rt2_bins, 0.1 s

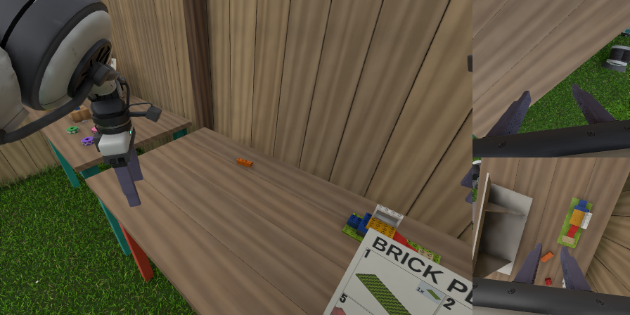R 479 -359 301, 0 0 -100, 89 -46 0, 38. L 550 305 178, 0 0 -100, -93 -38 0, 86. Base. Camera 158 10 552, 83 9 -56, 11 -99 0

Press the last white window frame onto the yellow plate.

0 127 115 117 128 128 124 178 128 128 128 128 128 128 83 128 128 128
